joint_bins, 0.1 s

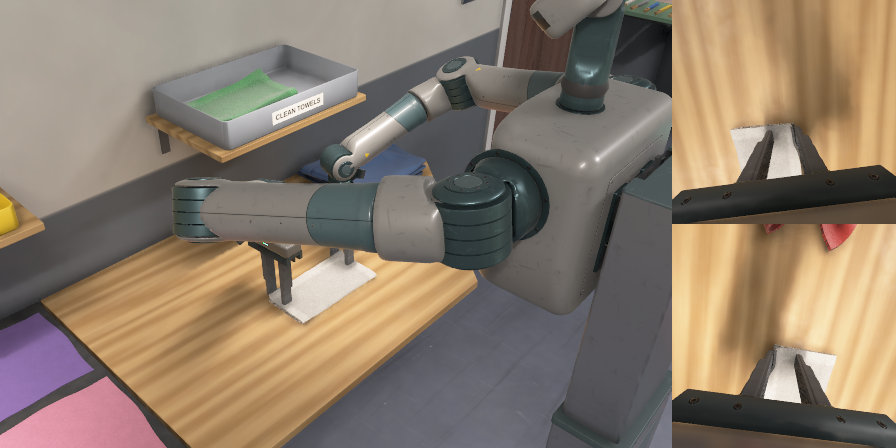R joints 79 20 -111 86 -98 66 -20, 600 -80 24, -4 0 -100, -100 0 4, 39. L joints 80 24 -112 87 84 -65 -24, 605 128 24, -5 0 -100, 100 0 -5, 39. Torso joints 808. Base. Camera -296 901 1015, 57 -61 -56, -73 -68 0

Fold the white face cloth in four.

129 129 127 132 118 125 135 78 128 129 127 131 118 131 135 78 128 128 128 128
